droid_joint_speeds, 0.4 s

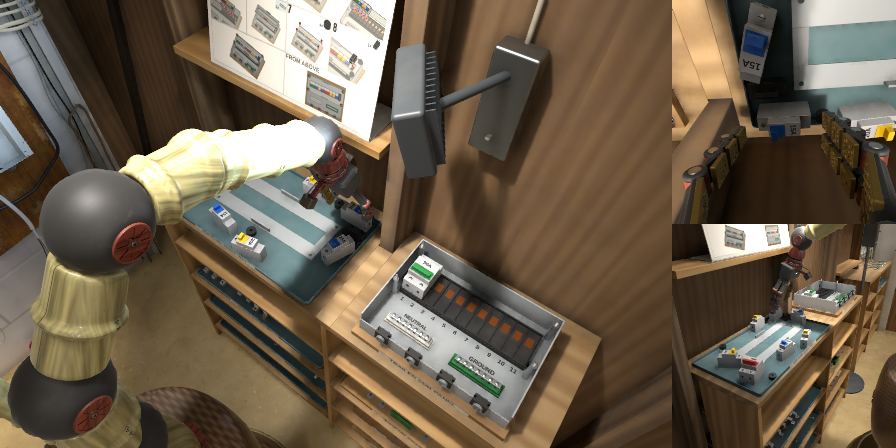R joints 2 3 25 92 -2 40 5, 658 -22 96, 34 -3 -94, 9 100 0, 87. Torso joints 14. Base. Camera 65 -386 919, 51 35 -79, 55 -84 -1

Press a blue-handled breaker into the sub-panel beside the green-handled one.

[0.01, 0.13, 0.06, -0.04, 0.02, -0.15, -0.07, 0.34, 0.000, 0.000, 0.000, 0.000]
